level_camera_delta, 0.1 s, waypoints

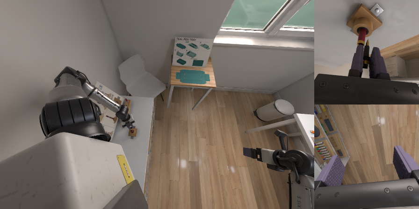R 482 557 -3, 1 98 17, 99 2 -16, 94. L -214 839 196, 15 92 -36, 90 2 43, 15. Base. Head 60 65. Camera 955, 0 91 42, 100 0 0

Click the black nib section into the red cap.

R500500500 L491490486479500488485 B500500500 E499500
